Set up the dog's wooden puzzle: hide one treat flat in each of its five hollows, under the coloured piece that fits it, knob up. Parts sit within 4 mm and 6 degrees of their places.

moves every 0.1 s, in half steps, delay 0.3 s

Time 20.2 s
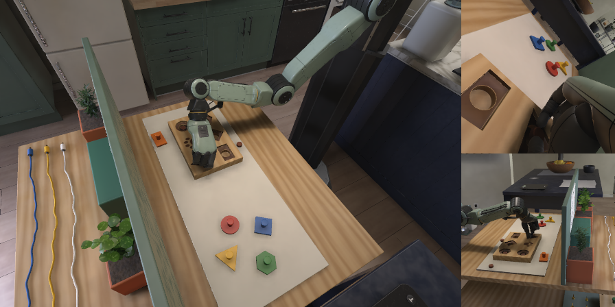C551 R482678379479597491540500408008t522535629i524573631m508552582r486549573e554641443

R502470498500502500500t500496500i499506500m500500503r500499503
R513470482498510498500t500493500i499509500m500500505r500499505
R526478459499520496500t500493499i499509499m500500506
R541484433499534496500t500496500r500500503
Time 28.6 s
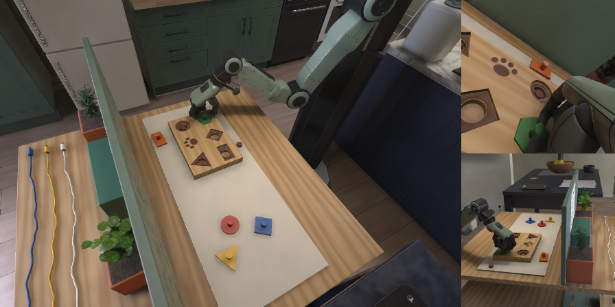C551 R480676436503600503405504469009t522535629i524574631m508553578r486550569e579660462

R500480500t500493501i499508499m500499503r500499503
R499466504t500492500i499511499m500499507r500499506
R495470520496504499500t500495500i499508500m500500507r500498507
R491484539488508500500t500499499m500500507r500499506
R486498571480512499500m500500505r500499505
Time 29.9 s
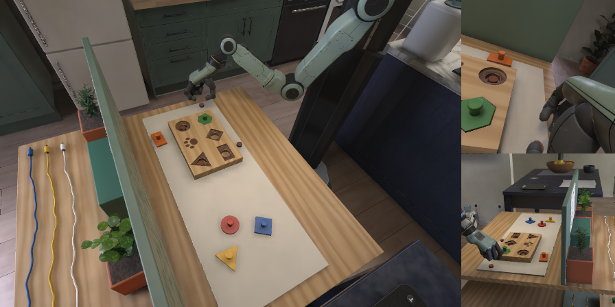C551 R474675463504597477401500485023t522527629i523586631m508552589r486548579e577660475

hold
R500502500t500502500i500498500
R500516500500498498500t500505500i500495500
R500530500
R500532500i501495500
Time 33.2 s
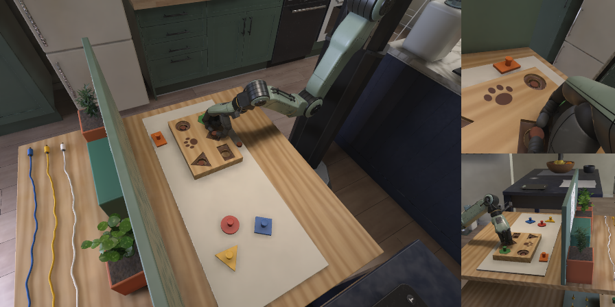C551 R492677414485597479420500559008t522536629i524572631m508552583r486550573e592663452

hold
R502500500t500502499i500497499
R502502502t500501500i500499500
Rt500499500i500501500
R500496502
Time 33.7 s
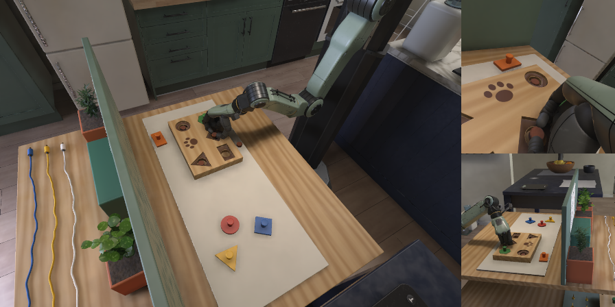C551 R492679414485597479419500559008t522536629i524572631m508552583r486550573e592663453

R500482500t500498500i500502500
R502470498500502500500t500496500i499506500m500500503r500499503
R517472494498506502500t500494500i499509499m500500505r500499505
R536482491496512503500t500492500i499510499m500500505r500499505
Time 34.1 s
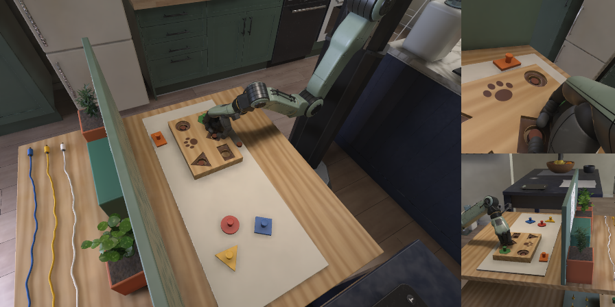C551 R492679414485597479419500559009t522535629i524573631m508552583r486550573e593664453

R561492484493522507500i499508499m500500504r500500503
R580498478490528511500r500500502
R584508477488528511500t500501499
R575516480489526509500
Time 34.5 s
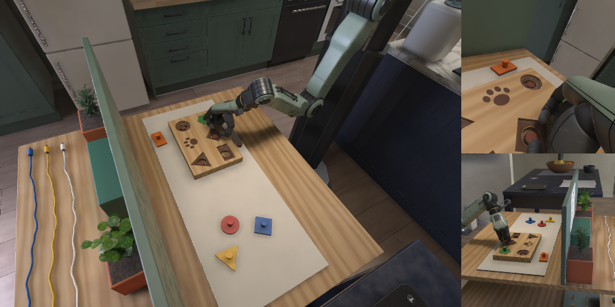C551 R496673413482596478423500563019t522528629i523582631m508552587r486548578e593664452

R554520485493518507500
R536520489496512503500
R517514494
hold
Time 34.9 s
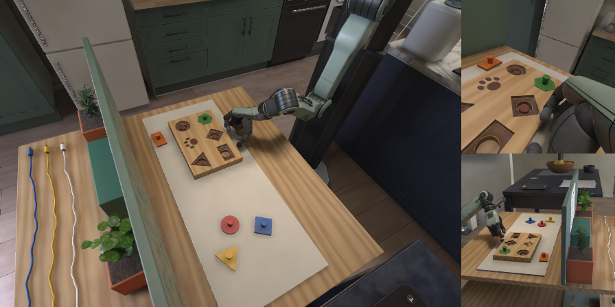C551 R513674409469592476438500578023t522527629i522586630m508552589r486548579e604666455

R500502500500500500500
R500500500
hold
R500502500t500502500i500498500
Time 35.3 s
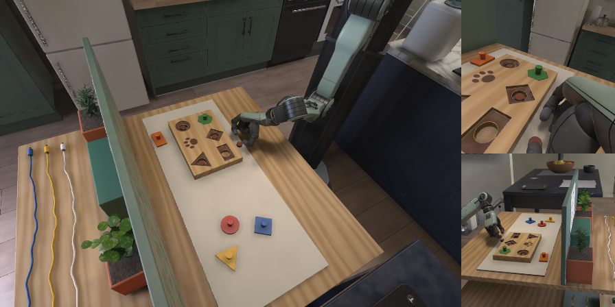C551 R517677407466591476442500581023t522527628i522586630m508552589r486548579e607667457

R500518500t500505500i501495500
R500532500
R502532500i501495500
R502524500i500495500
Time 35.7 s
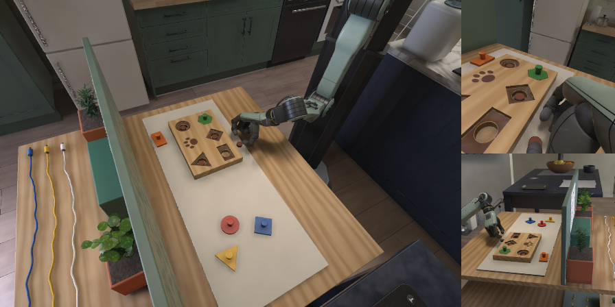C551 R517678407465591476442500582022t522528628i522585630m508552589r486548579e607667457

R500514500t500501500i500495500
R500508500t500502500i500495500
Rt500503500i501495500
Rt500504500i501495500
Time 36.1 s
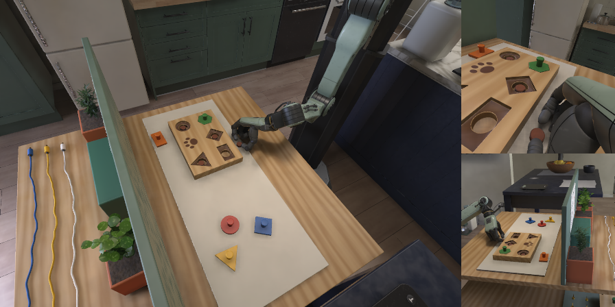C551 R518684407466591476442500582014t522532629i523578630m508552589r486548579e609667459

Rt500504500i501495500
R500498500t500501500i500495500
R500488500i500498499m500500499r500500499
R500476500t500501498m500500497r500500497
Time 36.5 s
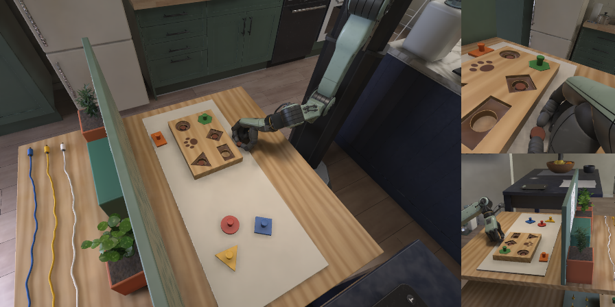C551 R518685407465591476442500582008t522535629i524573631m508552589r486548579e610667459

R500462500m500500496r500500496
R498452498m500500496
R489454490500496500500m500500497r500501497
R481462479500492498500
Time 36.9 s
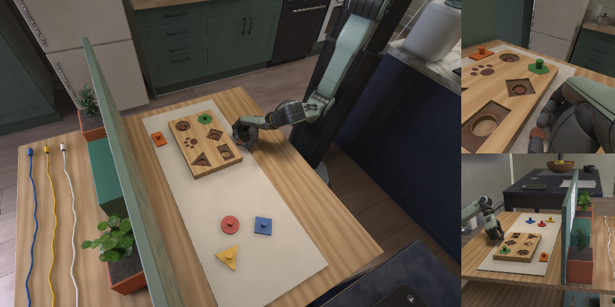C551 R518681407466591476442500582008t522535629i524572631m508552587r486548577e609667459

R466470465500488500500
R456480454500484500500
R456494454500484500500t500501500m500501499r500500499
R459506458500484500500
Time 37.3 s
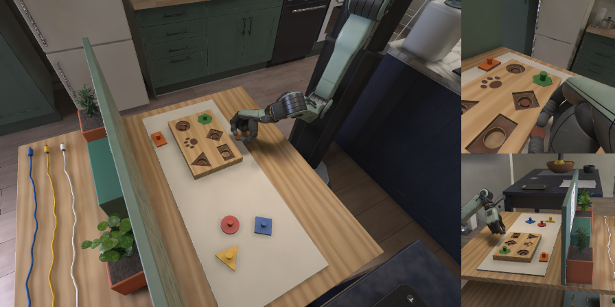C551 R515671404467591474439500579008t522535628i524573631m508552584r486549574e604666454

R470518470500488500500
R481526479498492502500
R491532491
R500532498
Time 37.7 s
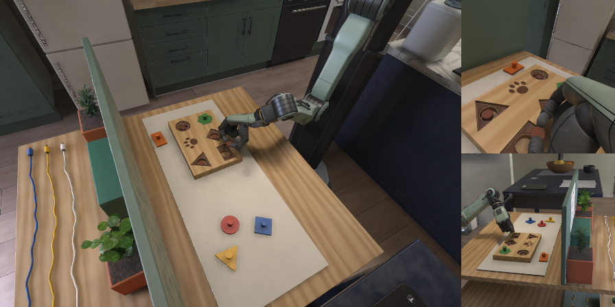C551 R505671394471591471430500571008t523535629i524573631m508553583r486549573e597663447

R502526500
R502518500
R500508500
hold
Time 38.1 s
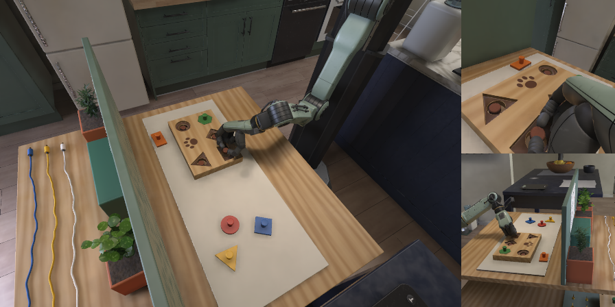C551 R504677392471591469428500569008t523536629i524573631m508553583r486549573e598664448

R500500502
hold
hold
hold
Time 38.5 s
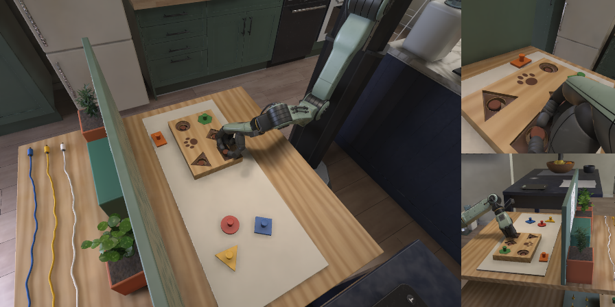C551 R504679392471591469428500569008t523536629i524573631m508553583r486549573e599664449

R500502500i500499499
Rt499500500i500499500
R502502500t500499500i500501500
R502498500
R500482500t501498500i500502500
R501468496t500496500i499506500m500500503r500499503
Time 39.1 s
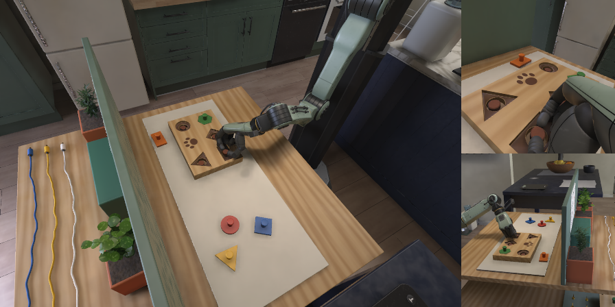C551 R503679392471591469428500569008t522536629i524573631m508553583r486549573e599664449

R501468478502498498500t500492502i499509500m500499505r500499505
R502474456504496497500t500493500i499509500m500499505r500499505
R502480424504492497500t500497500m500500503r500500503
R505484400504488497500t500500499m499500502r500500502
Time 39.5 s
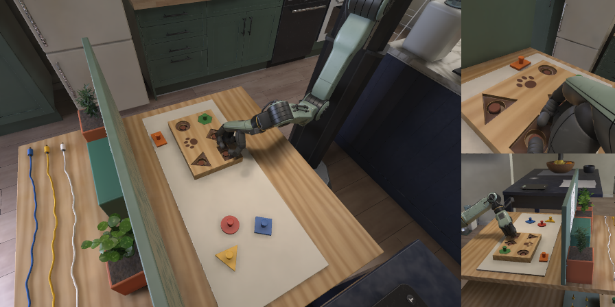C551 R504676392471590469428500569012t523533629i524575631m508553583r486549574e598664448

R507486390507488495500
R507490388507488495500m500500501
R507494388505488495500
R507498388505488495500
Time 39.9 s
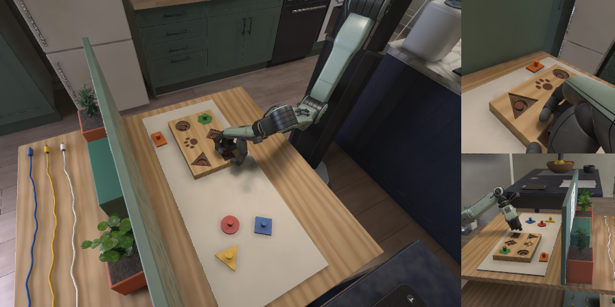C551 R505671376475592471424500565022t522527629i523584631m508552588r487548579e592659436

R507500388504488497500
R507502390504486497500
R506506396505488495500
R504512408504490497500
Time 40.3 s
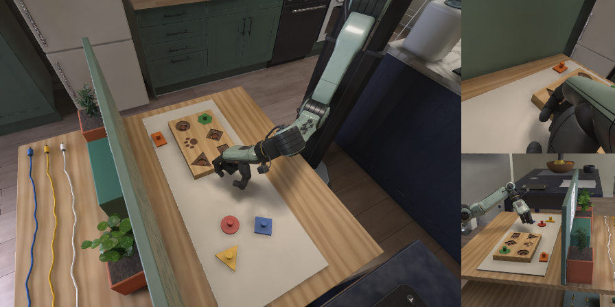C551 R507670351481595474419500558022t522527629i523584631m508552589r487548579e587649419

R503516432502492498500
R504516458500494498500
R503510480
hold
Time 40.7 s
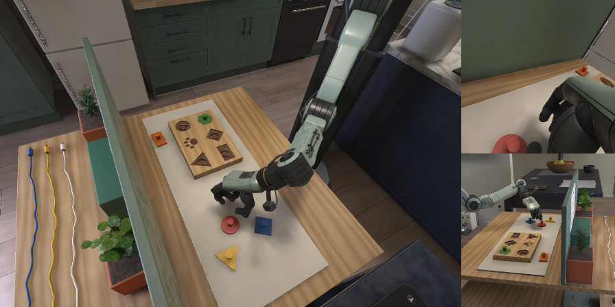C551 R508672328486596478414499551022t522527629i523584631m508552589r487548579e584636403

hold
hold
hold
hold
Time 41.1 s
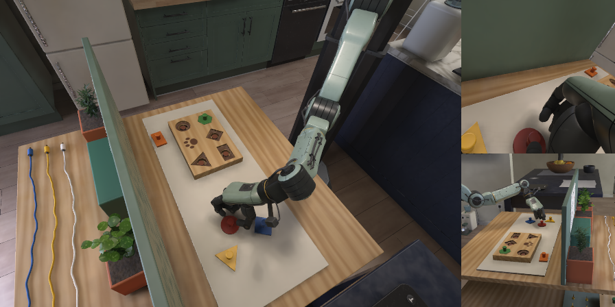C551 R509674322487597478413500549022t522527629i523584631m508552589r487548579e583632399

R498518500t500504500i501496500
R498534500t500505500i501495500
R498532500i501495500
R500524500498500500500t500503500i500495500
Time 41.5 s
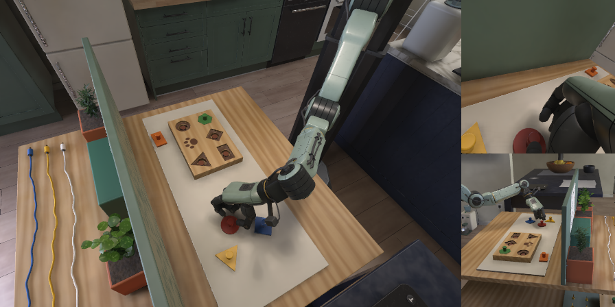C551 R509674322487597477413500549022t522528629i523584631m508552589r487548579e583632400

R500514502i500495500
R500506502t499502500i500495500
R500502500t500503500i501495500
Rt500504500i501495500
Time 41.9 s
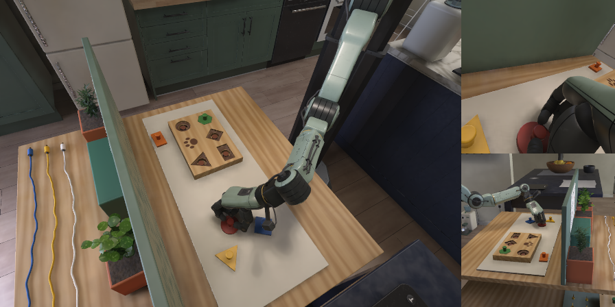C551 R509681322488597477413500549013t523533629i524578631m508552589r487548579e583633400

Rt500500499i500497500
R500498500t500501499i500498499m500500499
R500490500t500503498i500497497m500500496r500500497
R500476500r500500496
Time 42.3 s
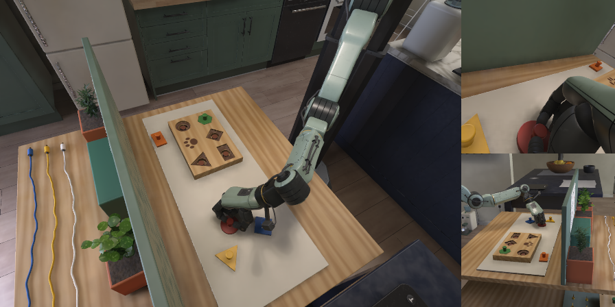C551 R508681322488596477413500549008t522535629i524573631m508552589r487548579e583633401

R500460500t501504498i501496498m500500496
R499452504m500500496r500500497
R491460521t500503499m500500496r500500497
R478474541m500500496r500500497
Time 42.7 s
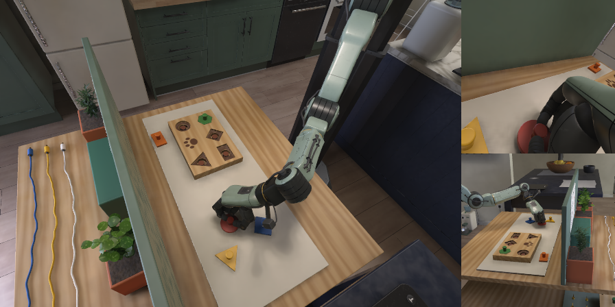C551 R508678322488596477413501549007t522536628i524573630m508552586r487548576e583633400

R464484570m500500496r500501497
R453488595
R450490604
R447492606m500501499r500501498
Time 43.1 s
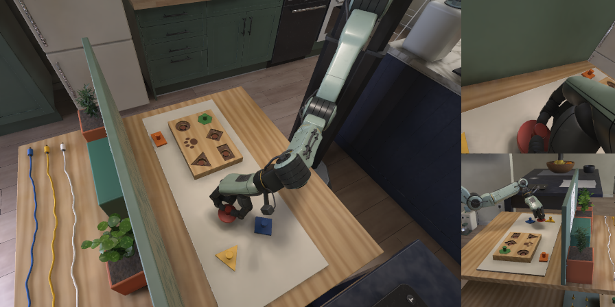C551 R505670329488596477413501548007t522536629i524573630m508553581r487548573e582635403

R447494606
R447496606
R449498606
R449498606
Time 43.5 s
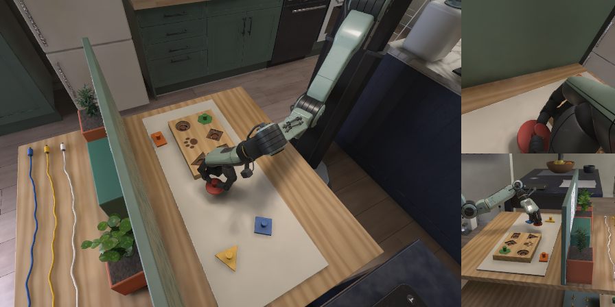C551 R494668352488596476412501548007t522536629i524573630m508553578r486550570e579644416

R447498606
R447500606
R449502606
R447504606
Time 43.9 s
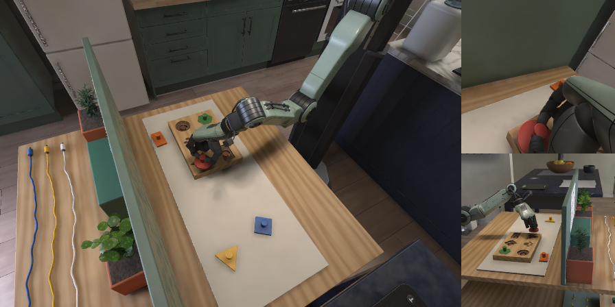C551 R482667376488596476412501548008t522536629i524573630m508553578r486550569e576650429

R447506606
R449508606
R452508599
R458510587
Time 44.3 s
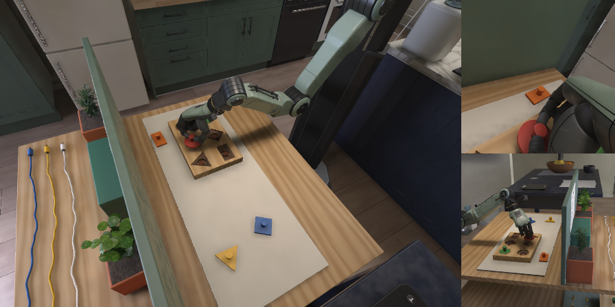C551 R470668400488596477412501548008t522536629i524573630m508553578r486550569e572652440

R469514564
R480514542
R491508519
hold
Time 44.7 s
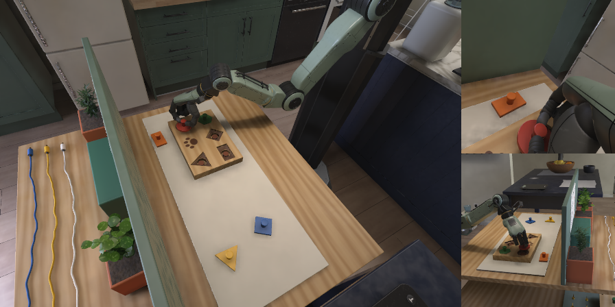C551 R460670421488596476412501548008t522536629i524573630m508553578r486550569e568653450

hold
hold
R502506500502500498500
R502514500503500496500
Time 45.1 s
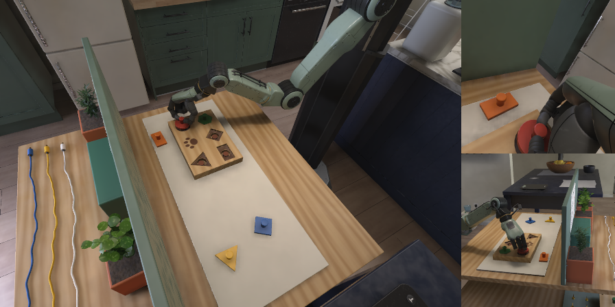C551 R458672424488596477413501548008t522536629i524573630m508553578r486550569e568653452

R500514498
R500512498
R502512500
R500508500
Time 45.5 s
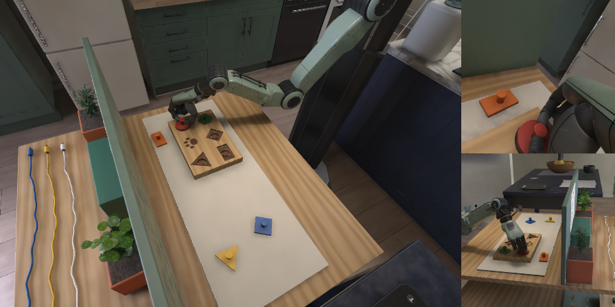C551 R458674424489597478413501549008t522536629i524573630m508553578r486550569e568653452

R500504500
hold
hold
hold
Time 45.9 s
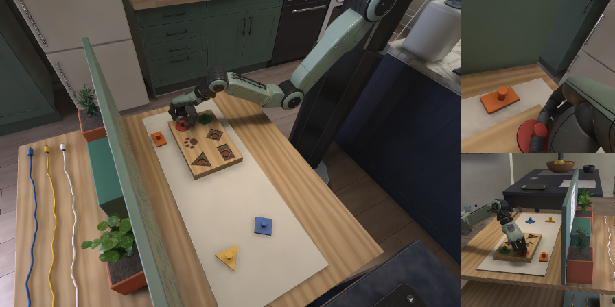C551 R458676424489597478413501549008t522536629i524573630m508553578r486550569e568654452

R500502500t500501499i500498499
Rt500500499i500499500
Rt500499500i500501500
hold
Rt500499500i500501499
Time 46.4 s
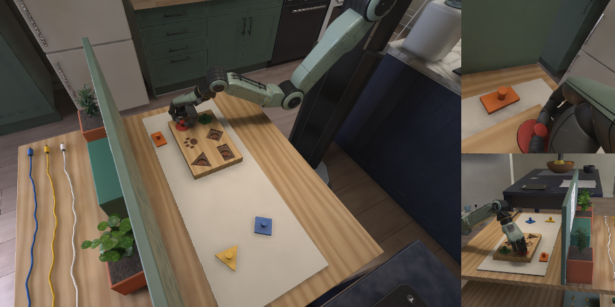C551 R458676424489597478413501549008t522536628i524573630m508553578r486550569e569654452

R500496500t500498500i500501500
R500480500t500494501i499506500m500500501r500500501
R498464498t500491501i499510500m500499506r500499505
R485464490t500494501i499509500m500500507r500499507
R468472482t500498500m500500507r500499507
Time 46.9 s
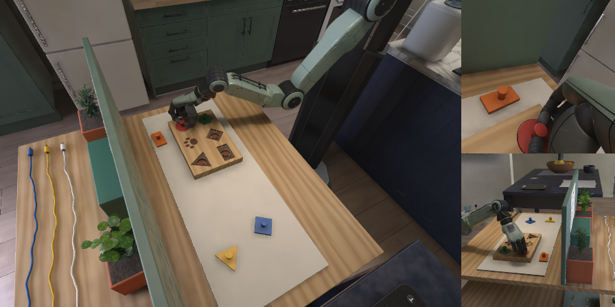C551 R458676424489597478413501549010t522535628i524575630m508553578r486550569e569654452

R446486468500500500500t500501499m500500506r500499505
R427498456500500502500
R425508456r500500502
R435516461499500504500
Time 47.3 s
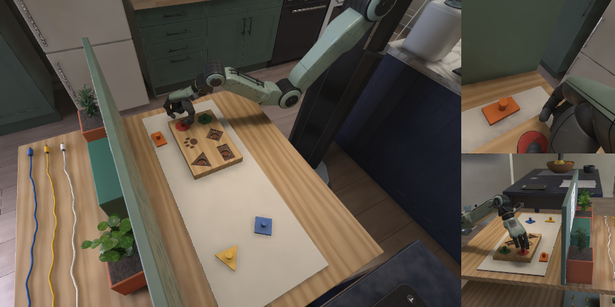C551 R455669422489597478413501549023t522527629i523585631m508553585r487549576e563650450

R451522471m500500501
R468524482
R485516492
R496506497
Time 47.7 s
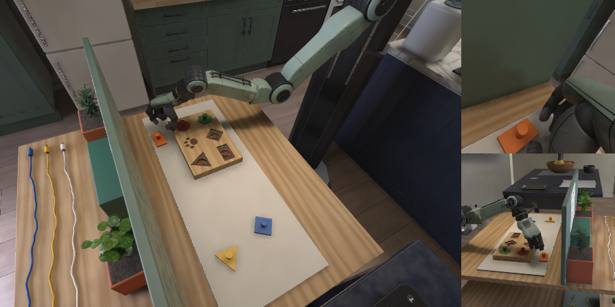C551 R439671413489597478412501548022t522528628i523585631m508553589r487548579e552640444

hold
hold
R500516500t500502500i500498500
R500532500500500502500t500505500i500495500
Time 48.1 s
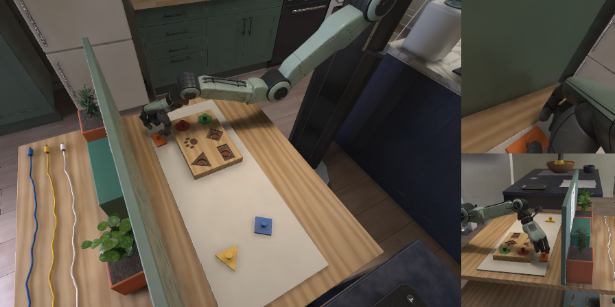C551 R435674410488597478412500548022t522528628i523585631m508553590r487549580e549637443

R502534500
R502524500i500495500
R502514500i501495500
R500508502t500501500i501495500
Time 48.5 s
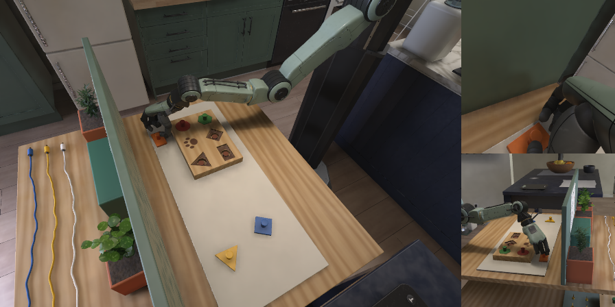C551 R435678410487597477412500548019t522530628i523583631m508553590r487549580e550638443

Rt500502500i501495500
R500500500t500503500i500495500
Rt500504500i500495500
Rt500499500i500499500
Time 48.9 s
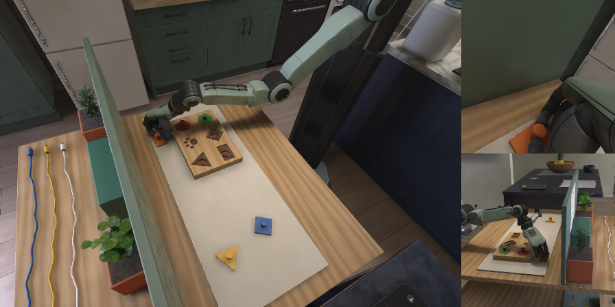C551 R435681410487597477412499548012t522533629i524576631m508553590r487549580e551638443

R500488500t500501499i500498498m500500499r500500499
R500476500t501503498i501497497m500499496r500500496
R500460500i501497498
R504452499t500503499i500497499m500500496r500500496
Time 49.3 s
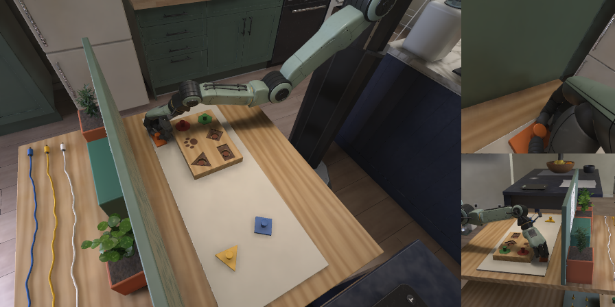C551 R435681410487597477412499548009t522535629i524573631m508553590r487549580e551638443

R521458495m500500496r500500497
R544472488500502500500m500500496r500500497
R573480480i501496499m500500496r500501497
R597482473500504498500
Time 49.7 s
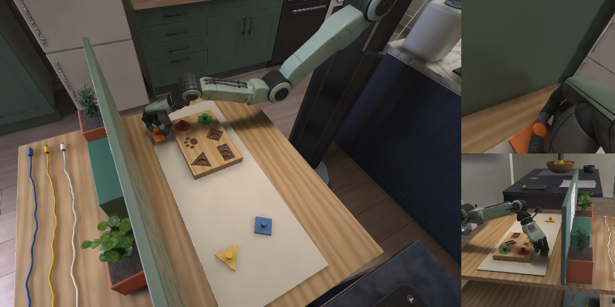C551 R435673410487596477413499548007t523536628i524573630m508552586r487549576e550638443

R609488468500504498500m500501497r500501497
R611494471
R611500471500502498500
R609502468500504498500
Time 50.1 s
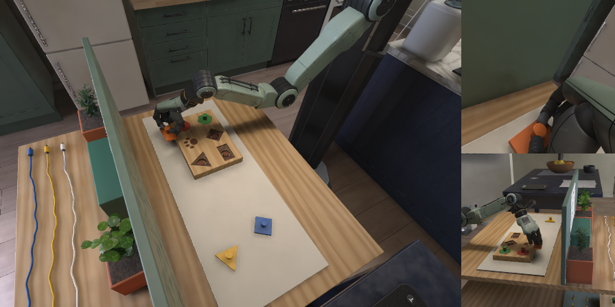C551 R450668406486596477414499550007t522536628i524573631m508552581r487549572e560645442

R611504469
R611506471501502496500
R603510471501504496500
R590516474
